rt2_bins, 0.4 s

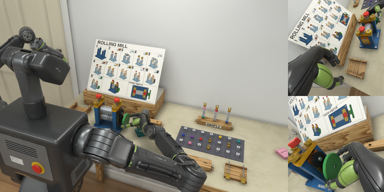R 460 -114 64, 0 94 -35, 100 0 0, 53, tips 15 0 125, 14 91 126, 6 45 62, -10 43 55, -22 42 50. L 454 261 272, 0 0 -100, -71 70 0, 35, tips 15 -22 124, 24 -71 125, 6 -72 125, -10 -40 66, -21 -39 59. Base. Camera -484 -546 821, 81 29 -51, 35 -94 2

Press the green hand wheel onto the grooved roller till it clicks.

0 128 127 128 128 128 128 95 128 124 128 128 134 128 128 127 130 128 127 129 128 127 129 128 128 128 128 128 128 162 128 128 128 128 128 128 128 128 128 128 128 128 128 128 128 128 128 128
